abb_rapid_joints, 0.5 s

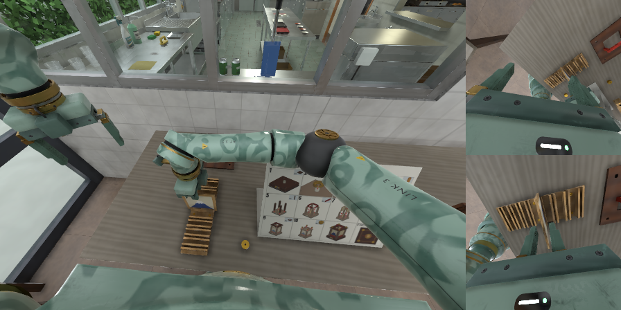R joints 80 -12 -93 82 -139 106 -29, 348 143 952, 1 1 -100, 100 0 1, 24. L joints 123 80 -103 124 -120 123 -143, 349 365 1136, 0 0 -100, 57 -82 0, 110. Torso joints 381. Base. Camera 128 7 1413, 64 5 -77, 8 -100 0
T_ROB_R: MoveAbsJ [79.6,-12.1,-93.4,81.6,-138.8,105.5,-28.7], vmax, fine, tool0;
T_ROB_R: g_MoveTo 23.8;
T_ROB_L: MoveAbsJ [122.6,80.0,-102.8,124.3,-120.5,123.0,-143.1], vmax, fine, tool0;
T_ROB_L: g_MoveTo 110.0;
Set_torso [380.8];
Set_base [0.0,0.0,0.0];

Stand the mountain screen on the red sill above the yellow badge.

T_ROB_R: MoveAbsJ [78.3,-12.0,-94.3,80.9,-139.3,104.1,-28.5], vmax, fine, tool0;
Set_base [-0.1,-0.1,0.0];
